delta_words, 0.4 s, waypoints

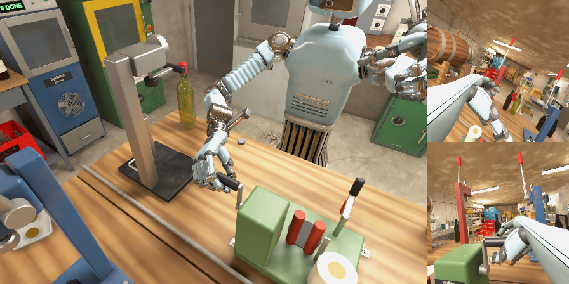R 25 452 380, 49 61 -62, -55 -34 -76, 12, tips 16 64 127, 23 106 126, 5 78 112, -11 74 106, -23 76 95. L 317 188 437, -90 44 -2, 4 13 99, 108, tips 16 -23 126, 25 -155 127, 7 -155 127, -11 -156 122, -28 -156 103. Camera 657, -1 64 77, 100 2 0

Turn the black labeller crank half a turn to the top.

R right 0 tipaway 0 open 1t500500500i503502501m500516507r500517508l497513505 L right 0
